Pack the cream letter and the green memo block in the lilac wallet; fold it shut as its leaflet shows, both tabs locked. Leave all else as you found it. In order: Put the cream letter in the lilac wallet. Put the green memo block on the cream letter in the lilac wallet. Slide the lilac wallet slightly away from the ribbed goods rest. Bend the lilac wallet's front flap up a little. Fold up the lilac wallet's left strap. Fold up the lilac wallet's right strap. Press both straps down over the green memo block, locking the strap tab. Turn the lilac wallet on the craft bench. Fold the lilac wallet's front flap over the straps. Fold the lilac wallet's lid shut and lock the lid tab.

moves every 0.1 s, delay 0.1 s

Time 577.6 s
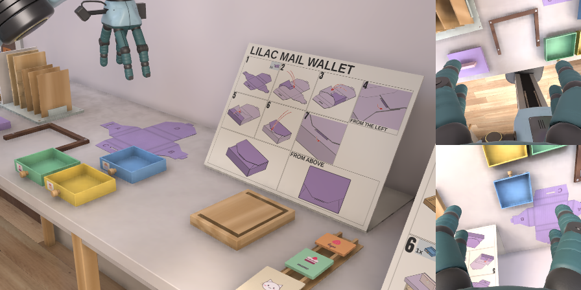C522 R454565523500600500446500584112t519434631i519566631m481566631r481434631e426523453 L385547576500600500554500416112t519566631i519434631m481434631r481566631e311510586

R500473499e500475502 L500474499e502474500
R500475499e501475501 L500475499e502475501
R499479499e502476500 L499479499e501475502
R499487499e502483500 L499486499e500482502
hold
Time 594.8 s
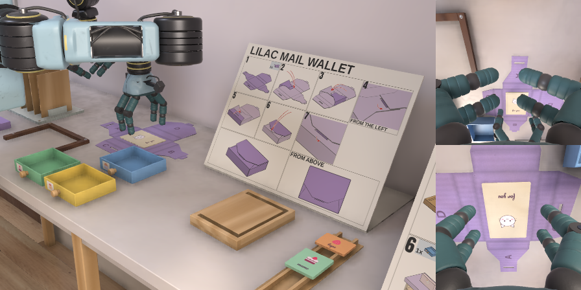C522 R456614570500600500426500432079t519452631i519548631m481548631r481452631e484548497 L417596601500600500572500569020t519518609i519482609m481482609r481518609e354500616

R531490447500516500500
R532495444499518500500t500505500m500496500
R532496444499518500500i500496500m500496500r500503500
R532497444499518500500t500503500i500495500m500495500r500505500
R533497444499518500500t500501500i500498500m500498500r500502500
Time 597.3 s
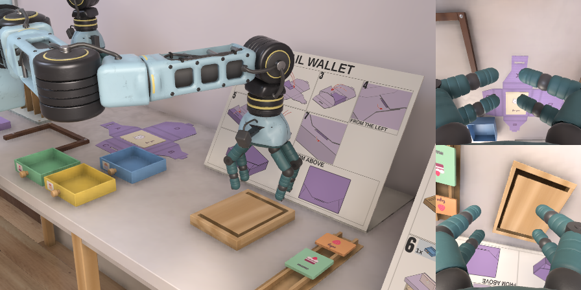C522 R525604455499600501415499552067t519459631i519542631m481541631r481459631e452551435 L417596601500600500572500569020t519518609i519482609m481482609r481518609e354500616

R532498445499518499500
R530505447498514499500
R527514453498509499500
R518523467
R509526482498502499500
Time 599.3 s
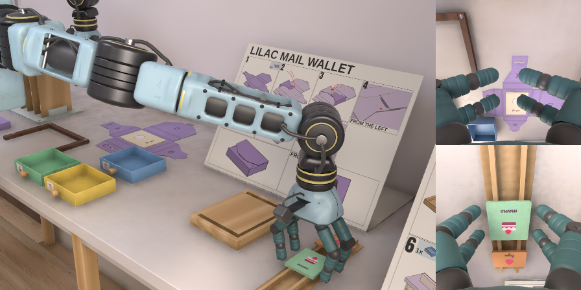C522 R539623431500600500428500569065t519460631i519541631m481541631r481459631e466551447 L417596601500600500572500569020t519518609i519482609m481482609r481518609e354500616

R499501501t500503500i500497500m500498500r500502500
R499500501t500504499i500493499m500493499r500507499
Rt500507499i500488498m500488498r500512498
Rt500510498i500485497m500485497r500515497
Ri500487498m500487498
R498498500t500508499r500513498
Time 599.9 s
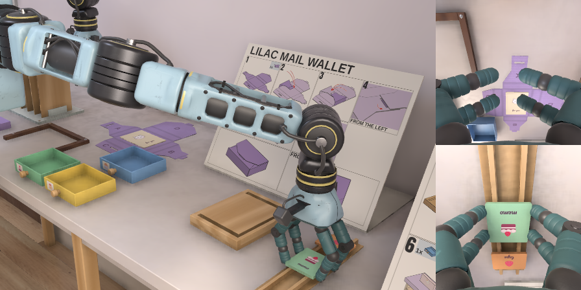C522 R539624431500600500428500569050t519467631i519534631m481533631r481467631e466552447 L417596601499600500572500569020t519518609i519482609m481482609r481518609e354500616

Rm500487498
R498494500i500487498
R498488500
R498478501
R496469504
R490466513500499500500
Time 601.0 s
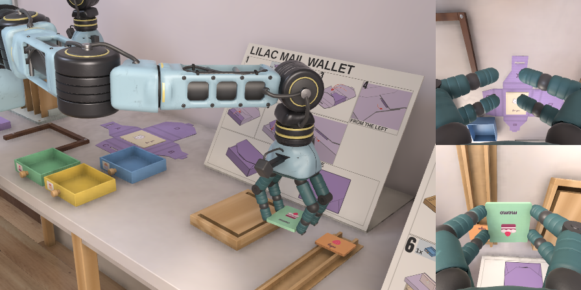C522 R530610447501600499421501561050t519467631i519534631m481533631r481467631e453551436 L417596601499600500572500569020t519518609i519482609m481482609r481518609e354500616

R464500557501481501500
R464500557501481501500
R463500557501481501500e493501496
R463500557501481501500e498502499
R463500557501482501500e501504501
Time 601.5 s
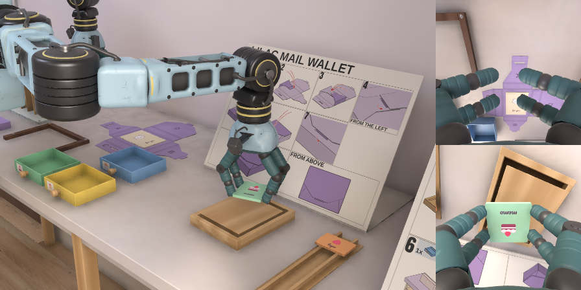C522 R515610471501600499408501538050t519467631i519534631m481533631r481467631e448551433 L417596601499600500572500569020t519518609i519482609m481482609r481518609e354501616

R464500557501482501500
R464499557501482501500
R464500557501481501500
R463500557501481501500
R463500557501481501500
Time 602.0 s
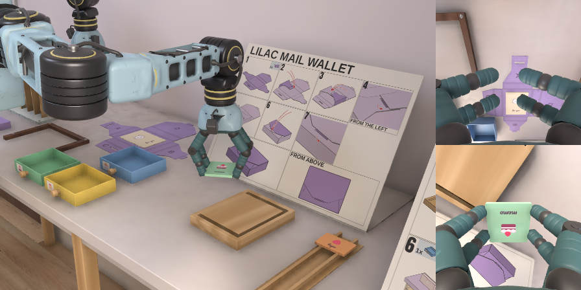C522 R501610495501600499401501513050t519467631i519534631m481533631r481467631e452551436 L417596601499600500572500569020t519518609i519482609m481482609r481518609e354500616

R463500557501481501500
R463500557501481501500
R464500558501481501500
R464499558500482501500
R464499557500482501500
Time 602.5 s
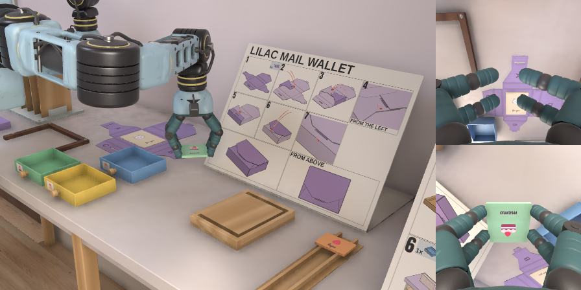C522 R487610519501600500401501486050t519467631i519534631m481533631r481467631e465550446 L417596601499600501572500569020t519518609i519482609m481482609r481518609e354500616

R463500557500482501500
R463500556501481501500
R463500556501481501500e530497554 Le501502500
R464499556501481501500e527495558
R464499557501482500500
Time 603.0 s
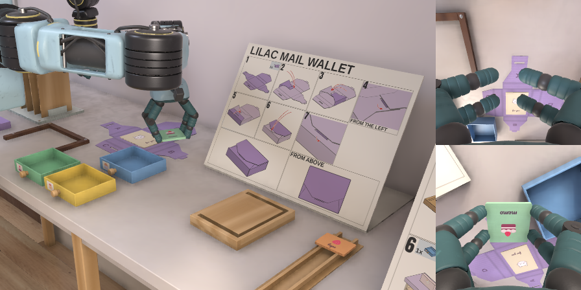C522 R473610542500600500408500460050t519467631i519534631m481533631r481467631e479549467 L417596601499600501572500569020t519518609i519482609m481482609r481518609e354500615

R464499557501482500500
R464500557501482500500
R464502556501481501500
R465505555501481501500e501499567
R470512546501484501500
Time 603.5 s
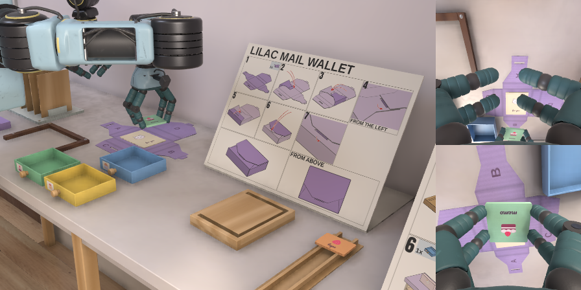C522 R459611566500600500422500438050t519467631i519534631m481533631r481467631e484548494 L417596601499600501572500569020t519518609i519482609m481482609r481518609e354500615

R480520530501490500500
R490521514
R496515504
hold
hold
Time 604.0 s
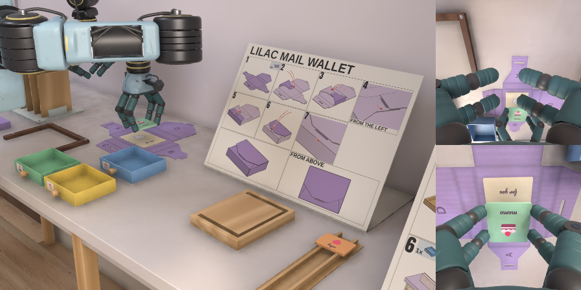C522 R454617574500600500428500431050t519467631i519534631m481533631r481467631e483550504 L417596601500600500572500569020t519518609i519482609m481482609r481518609e354501615

hold
hold
R499506499
R500513499
R500517499
R500516500
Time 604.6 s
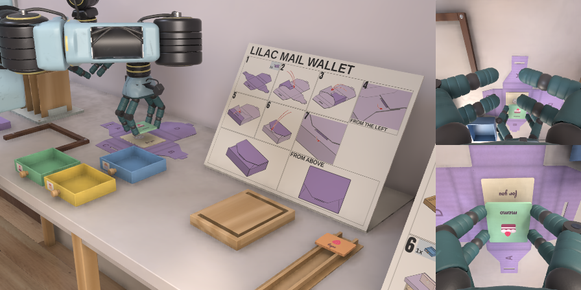C522 R454621574500600500428500431050t519467631i519534631m481533631r481467631e483552504 L417596601500600500572500569020t519518609i519482609m481482609r481518609e354501615

R499512500
R499509500
hold
R499502499t500506499i500490499m500490499r500510499
Rt500502500i500497500m500497500r500503500
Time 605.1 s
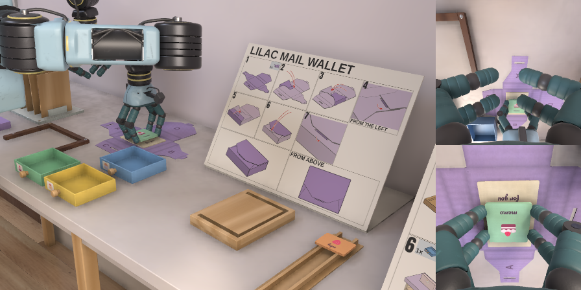C522 R454625574500600500428500431051t519467631i519534631m481534631r481467631e483553505 L417596601500600500572500569020t519518609i519482609m481482609r481518609e354501615

R499498500t500499500i500501500m500501500r500499500
R499493500t500497500i500503500m500503500r500497500
R499489500t500495500i500505500m500505500r500495500
R499490499t500493500i500506500m500506500r500494500
Rt500495500i500504500m500504500
Rt500498500
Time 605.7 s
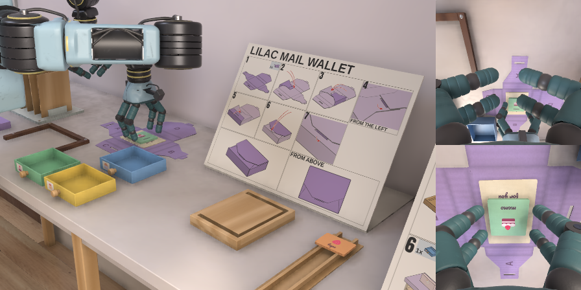C522 R454622574500600501428500431063t519460631i519539631m481539631r481461631e483552504 L417596601500600500572500569020t519518609i519482609m481482609r481518609e354501615

Rr500499500
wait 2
Rt500499500i500502500m500502500r500498500
Rt500492502i500508502m500508502r500492502
Rt500483502i500517502m500517502r500483502
Rt500480500i500521500m500522500r500479500
Rt500483498i500518498m500518498r500482498
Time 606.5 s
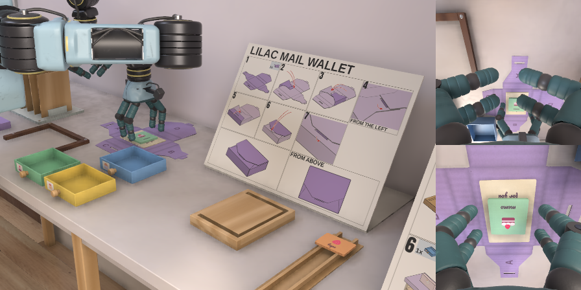C522 R454622574500600500428500431089t519447633i519552633m481552633r481448633e483552504 L417596601500600500572500569020t519518609i519482609m481482609r481518609e354501615

Rm500511498r500489498
hold
Rt500499500
hold
R499502500t500503501i500497501m500496501r500504501
R499508500t500507502i500491503m500490503r500510503
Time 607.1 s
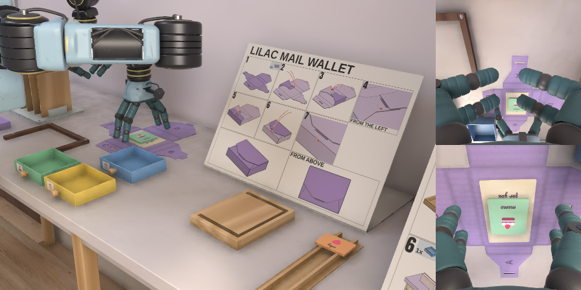C522 R454622574500600500428500431112t519434631i519566631m481566631r481434631e483552504 L417596601500600500572500569020t519518609i519482609m481482609r481518609e354501615

R499512500t500502501i500497501m500497501r500503501
R499512499t500504501i500493502m500494502r500506502
R496509504t500499500i500501500m500501500r500499500
R490505513t500503500i500495501m500495501r500505501
R485503523t500506501i500490502m500489502r500511502
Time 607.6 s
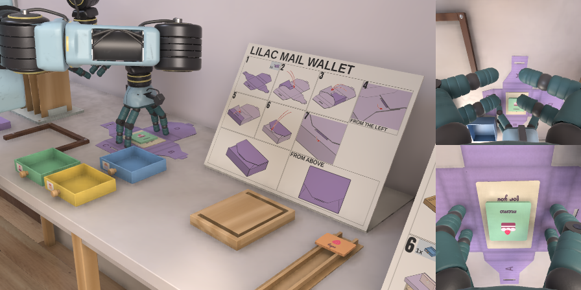C522 R454625574500600500428500431106t519439632i519560633m481560633r481440633e483554506 L417596601500600500572500569020t519518609i519482609m481482609r481518609e354501615

R482503528t500507501i500488502m500488502r500512502
R484503525t500506501i500489502m500489502
R489503516t500502500i500494501m500494501r500505501
R494504507t500498500i500499500m500499500r500501500
Rt500496499i500503499m500503499r500497499
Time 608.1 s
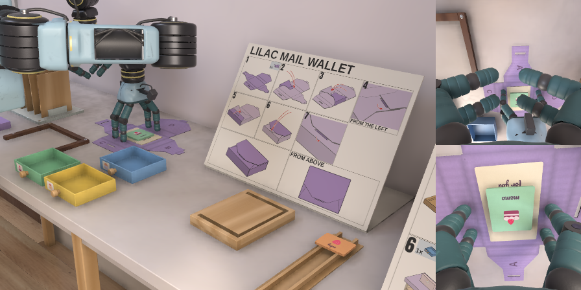C522 R448625583500600500428500431091t519446633i519553634m481553634r481447634e480555515 L417596601500600500572500569020t519518609i519482609m481482609r481518609e354501615

Rt500496499i500504499m500505499r500495499
Rt500496499i500505499m500506499r500494499
R498504500t500497499i500506498m500506498r500494498
R496504502500501500500t500497499r500495498e498499505
R495504504500503500500i500505499m500503499
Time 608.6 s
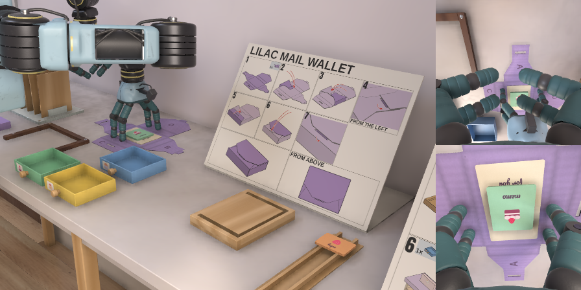C522 R448625584500600500428500431100t519440632i519556633m481558633r481443633e480555516 L417596601500600500572500569020t519518609i519482609m481482609r481518609e354501615

R493503506500504500500i500504499r500496499
R493503507500505500500m500502500
hold
hold
R498502501
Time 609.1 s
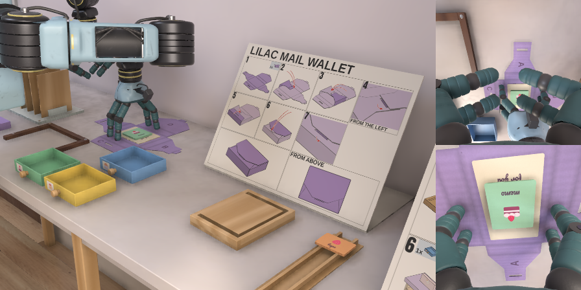C522 R446626586500600500424500435106t519438631i519561632m481561632r481440632e479555519 L417596601500600500572500569020t519518609i519482609m481482609r481518609e354500616

Ri500501500
hold
hold
R507488495500499500500
R517475492500497500500t500503500i500497500m500496500r500503500 L500501497
R529474503500496500500t500507501i500491502m500490502r500509502 L503510481
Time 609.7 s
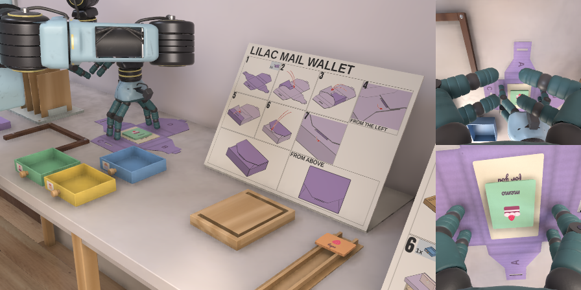C522 R449623585500600500425500434106t519439631i519561632m481561632r481440632e480554516 L417596601500600500572500569020t519518609i519482609m481482609r481518609e354500615

R536484519500496500500t500510502i500486503m500485503r500515503 L506520461501500499500
R540495533500496500500t500503499i500498499m500499499r500502499 L508528447
R540501537500496500500t500508499i500494498m500495498r500506498 L510531443501499498500
R528508528t500508499i500495498m500496498r500505498e491502521 L512533443
R514514515t500505500i500492499m500492499r500507499 L514535445501499498500
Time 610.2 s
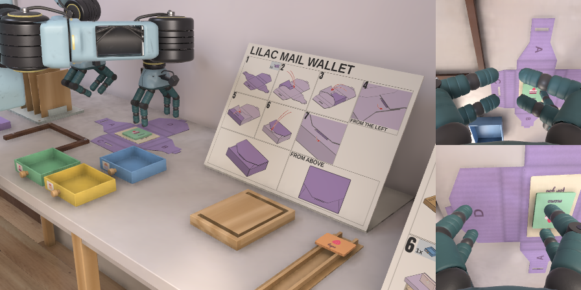C522 R464620596499600499429498430082t519451631i519550632m481550632r481451632e478553521 L421607582501600502572498570020t519518609i519482609m481482609r481518609e368501605

R504517505t500504499i500497499m500498499r500503499 L518539450e543527473
R500515501t500503500i500497500m500497500r500503500 L521540458500500498500e540536484
R499510500501500499500t500502500i500496500m500497500r500504500 L516528473e527530495
Rt500506500i500490500m500490500r500510500 L509515487e513517499
Rt500501500i500498500m500499500r500502500 Le504505501
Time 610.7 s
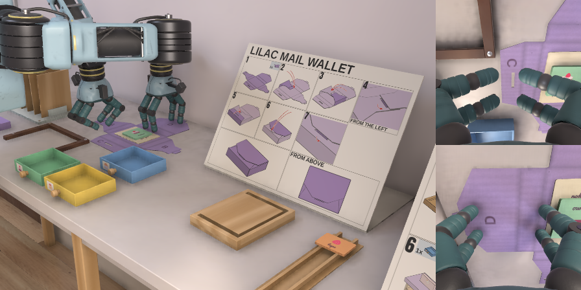C522 R465625597500600500429500430070t519456631i519542631m481543632r481458631e477555523 L428620567502600503571497570020t519518609i519482609m481482609r481518609e382512597

Rt500499500i500502500r500498500
Rr500495500 L499499500500500499500
Rt500499500r500497500 L499500500
hold
hold
R499502500m500501499 L505509494e508513501
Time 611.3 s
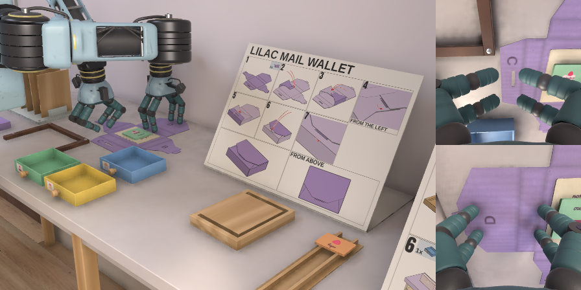C522 R465625597500600500429500430072t519456631i519544631m481544631r481456631e477555523 L428620567503600503571496570020t519518609i519482609m481482609r481518609e382512597

R499505500 L511516489501499499500e514523501
L511516489e514523501
Le508514501
L502503498500500499500
Rm500499500r500499500
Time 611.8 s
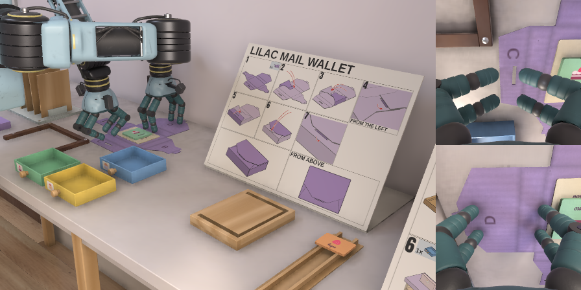C522 R465625597500600500429500430072t519456631i519544631m481545631r481457631e477555523 L432625564503600504571495571020t519518609i519482609m481482609r481518609e386518597

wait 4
L500500501
Rr500498500
Rt500499500
hold
hold
L499504500
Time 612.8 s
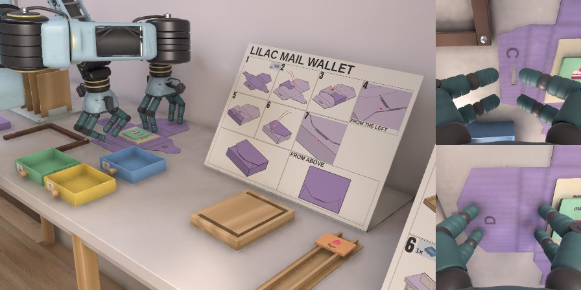C522 R465625597500600500429500430072t519456631i519544631m481544631r481456631e477555523 L432625564504600504571495570020t519518609i519482609m481482609r481518609e386518597

Rt499499500 L499509500e503509503
Ri500500501r500498500 L499513500e504513505
L500513500e504515507
L500511501e504513505
L500509501e503512506
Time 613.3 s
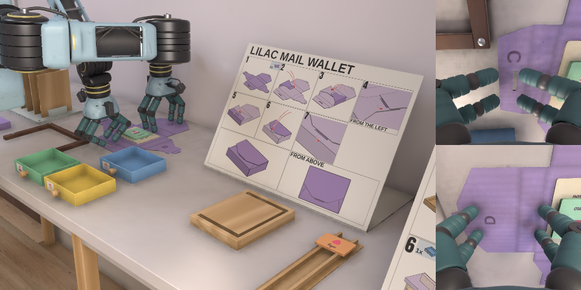C522 R465625597500600500429500430072t518456631i519544631m481544631r481456631e477555523 L432630564504600503571495570020t519518609i519482609m481482609r481518609e388523599

L500506502e501510508
L501503503e500510509
Rt501500500 L503500504e499509510
Rr500497500 L504500504e499509509
L503498504e498507509
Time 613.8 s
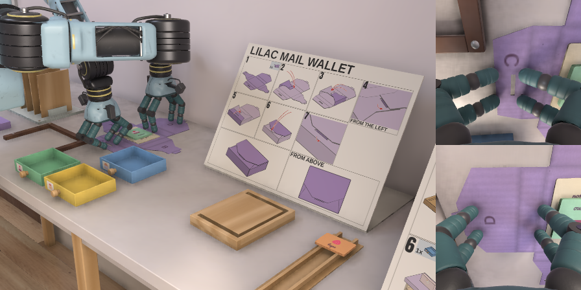C522 R465625597500600500429500430072t519455631i519544631m481544631r481456631e477555523 L433631565504600504571495570020t519518609i519481609m481481609r481518609e388527602

Ri500501500 L502495503e497506510
Rt500501500r500498500 L502493503e496505511
L502491502499500501500m500503499e496507512
L502491503497500502500e496509513
L502491503496500504500i500503498m500504498e495510514
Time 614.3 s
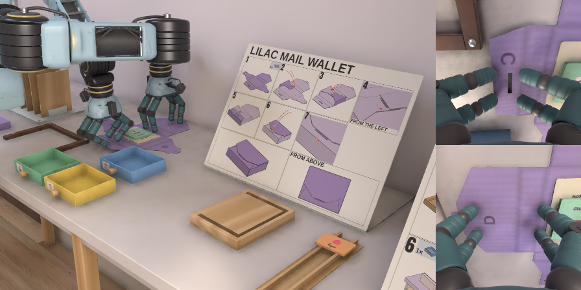C522 R465626597500600500429500430072t519455631i519543631m481544631r481455631e477555523 L433628565503600502571496570022t519518609i519480610m481480610r481518609e386529607

Rr500499500 L503492503495500505500i500504498
Ri500502501 L503493503494500506500
R499505499t500502500 L503494504493500506500i500504498m500505498
L504495505493500507500i500505497m500505497
Ri500503501 L504495505493500507500
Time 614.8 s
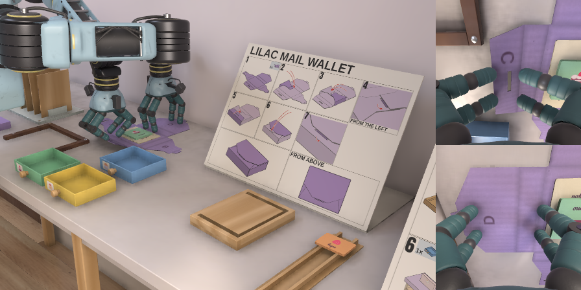C522 R465625597500600500429500430071t519456631i519543631m481544631r481455631e477555523 L434625566494600494571508570022t519518609i519480610m481480610r481518609e385533611

Rr500500501 L505496506493500507500i500505497m500506497
Rt500502501i500504501r500501501 L505497506494500505500i500505497
L505498505496500504500i500505498
Ri500505500r500502500 L503498504
Li500500501m500501499
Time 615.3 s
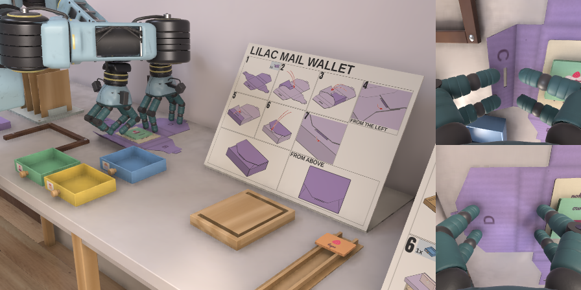C522 R465625597500600500429500430070t519457631i519543632m481544631r481455631e477555523 L436624568487598487570519569017t519518609i519485607m481485607r481518609e385537613

Rt499500500 Li500498501m500498501
Li500497502m500497502
Rt499499500i500505500
Rt500499500 Lm500498501
R499501499 L492492502501500499500t500509503i500490503m500490503r500509503
R499494499 L479479505502500498500t500510504i500489504m500489504r500510504
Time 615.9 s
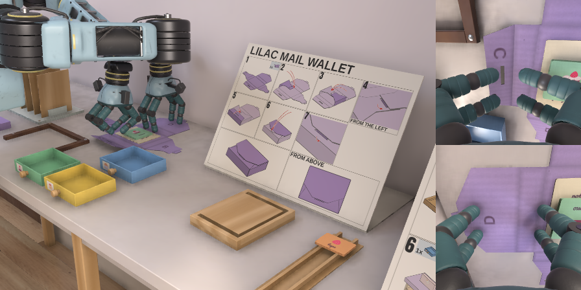C522 R465625597500600500429500430070t518457631i519544631m481544631r481456631e477555523 L435623568487598487570519569023t519520610i519481610m481481610r481520610e384537613

R493488503503500503500t500498500 L469472516503500497500i500491503m500491503r500509503
R483486511507500507500i500501500 L464476531503500496500
R473488513511500510500t500503492i500497498m500496493r500504492 L465485545503500496500
R468493507512500512500 L468494554504500497500
R466496496513500513500t500503494i500495495r500503494 L471499558504500497500
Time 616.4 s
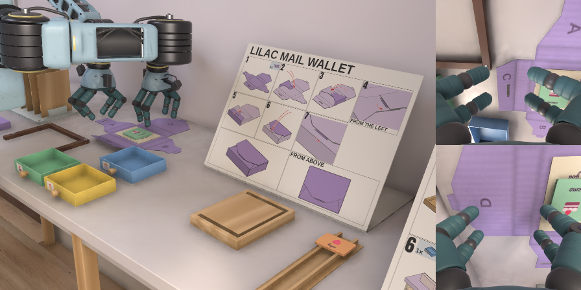C522 R458621601491599510429500430070t518459626i519545630m481541626r481459626e478555521 L423615581493599491571511570040t519528613i519472613m481472613r481528613e370526624

R467499485514500514500t500502500i500495499m500498500r500502500 L474501559504500497500
R467499478514500514500t500501500i500498495m500500499r500500499e511511461 L481507557504500497500
R468500474514500514500i500498495e510510457 L492517554505500497500
R471500475514499514500i500499496e507510459 L504525546505500497500
R477501479513499515500 L511527534505500497500
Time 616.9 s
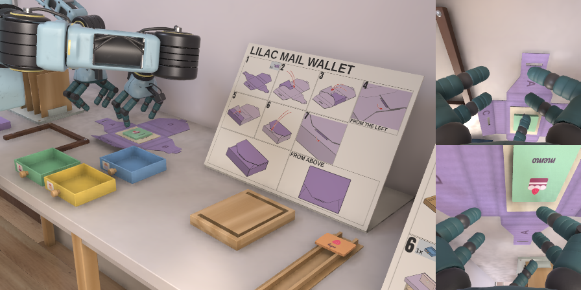C522 R444621593473592529429501430064t518461624i519540624m481540624r481460624e482559505 L417620605498600497571504570040t519528613i519472613m481472613r481528613e357527633

R484500485511500513500t500499500 L512521521504500497500
R491500491507500508500 L507513510
hold
hold
hold
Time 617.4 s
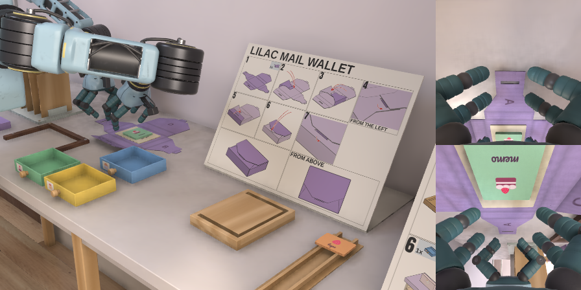C522 R440621590463585538429500430064t518460624i519540624m481540624r481460624e483562497 L420625610500600500571500570040t519528613i519472613m481472613r481528613e359530633

hold
hold
hold
L499499499
L499499498
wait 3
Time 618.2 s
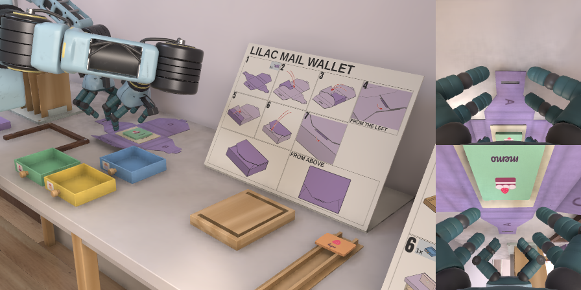C522 R440621590463585538429500430064t518460624i519540624m481540624r481460624e483562497 L420625610500600500571500570040t519528613i519472613m481472613r481528613e359530633

R500509500 L500504501
R501517501 L501508501
R501517501 L501511501
R500510500 L500512501
L500510501
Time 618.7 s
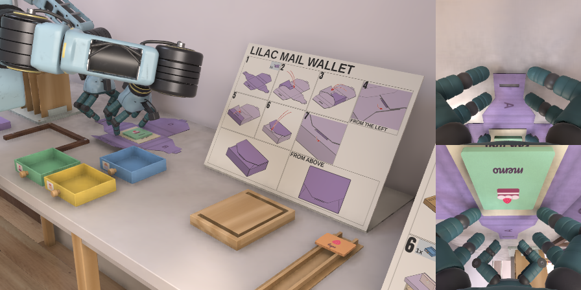C522 R441624590463585538429500430064t518460624i519541623m481540624r481460624e482564497 L421628610500600500571500570040t519528613i519472613m481472613r481528613e360532633

L500509501
hold
Ri500499501 L500503500
Lt500498497i500503497m500503497r500497497
Rt501500500 Lt500492497i500509497m500509497r500491497
Ri500499502 Lt500491497i500509497m500509497r500491497
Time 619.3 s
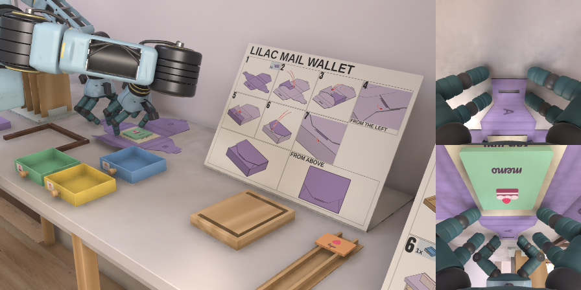C522 R441624590463585538429500430064t518460624i519540623m481540624r481460624e482564497 L421630610500600500571500570037t519526611i519473611m481473611r481527611e361533633

L500501500t500491499i500509499m500509499r500490499
Ri500499502 Li500506499m500501499r500499499
Lt500495500i500505500
Rt500500501 Lt500495500i500505500
Lt500499499i500502499m500504498r500495498
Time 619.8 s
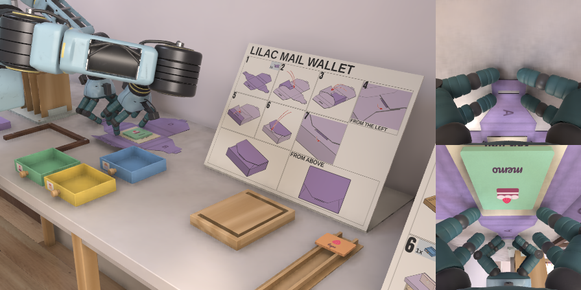C522 R441624590463585537429500429064t519460623i519540624m481540624r481460624e482564497 L421631610500600500571500570014t519515609i519484609m481478610r481523610e361533633

Lt500499498i500503497m500507497r500493497
Lt500499498i500503497m500508496r500491496
Lt500499498
hold
hold
hold
hold
hold
Ri500498501
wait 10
Rt500499500
hold
hold
hold
hold
hold
Rt500500501
hold
hold
Ri500498501
hold
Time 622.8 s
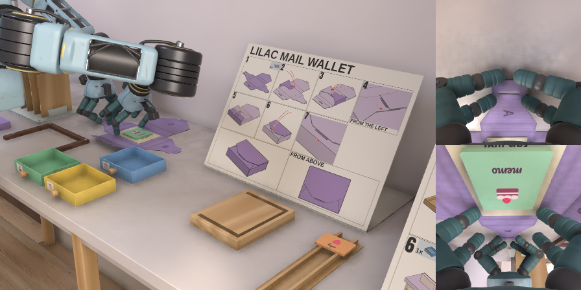C522 R441624590463585538429500430064t519460624i519540624m481540624r481460624e482564497 L421631610500600500571500570007t519513606i519489606m481478610r481523610e361533633

Rt501499501
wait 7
Rt500499500
hold
hold
hold
hold
Rt500499500
Rt500499500 L500501500
Rt500500501
Rt500500501i500498501
hold
hold
L500498500501500501500
L500494500502500502500
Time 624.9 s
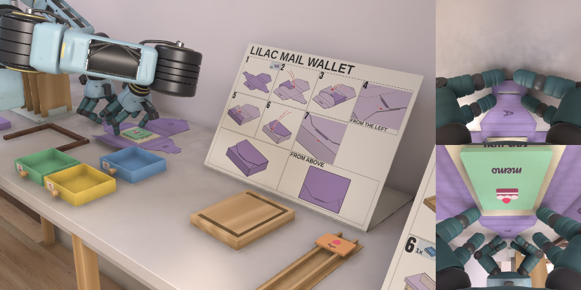C522 R441624590463585538429500430064t518460624i519540624m481540624r481460624e482564497 L421631610500600500571500570007t519513606i519489606m481478610r481523610e361533633

L501488499504500504500
Rt501500500 L501484498506500506500
L502481497508500508500
L504480496509500510500
L505479494510500510500
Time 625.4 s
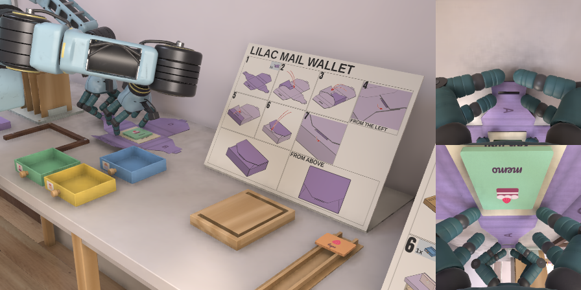C522 R441624590463585537429500429064t519460624i519540624m481540624r481460624e482564497 L421625610491599509571500570007t519513606i519489606m481478610r481523610e366529629

L506479493509500509500e522488479
L507480492508500508500
L508482491507500507500
L509484490506500506500
Rt499500500 L509485490505500505500
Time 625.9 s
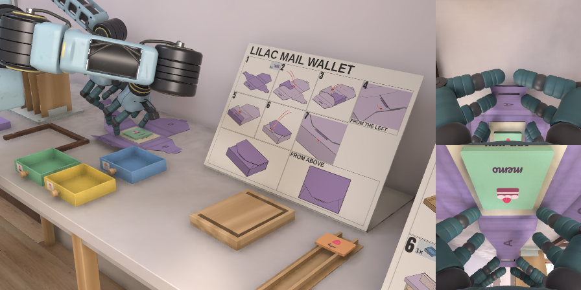C522 R441624590463585537429500429064t519460624i519540624m481540624r481460624e482563497 L424616607480596521571500570007t519513606i519489606m481478610r481523610e374525621

L509487490504500503500
L508490491503500502500
L505494494
L502497497500500501500
R499506500t501500501
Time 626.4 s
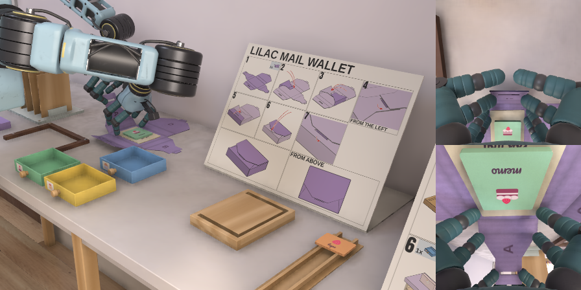C522 R441624590463585537429499430064t518460623i519540624m481540624r481460624e482564497 L427612604476594525571500570007t519513606i519489606m481478610r481523610e377525616

hold
hold
Ri500497501
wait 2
L498501501497500497500t500502502i500498501m500506497r500493497
L496504504494500494500t500509506i500490506m500499502r500500502
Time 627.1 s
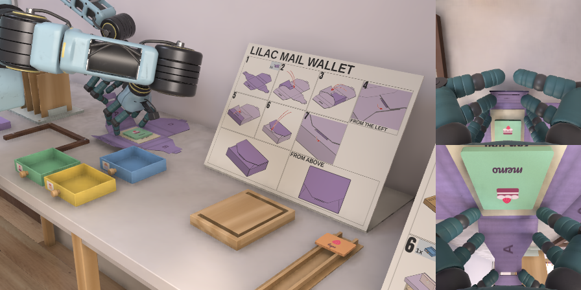C522 R441624590463585537429500429064t519460624i519540624m481540624r481460624e482563498 L427612604476594524571500570008t519513607i519489606m481478610r481523610e377525617

L488515512490500490500t500518509i500480510m500490506r500509506
L481527519488500488500t500520509i500478510m500487508r500512508
L480534520486500486500r500511506
L484534515486500486500
L491528508489500489500m500497501
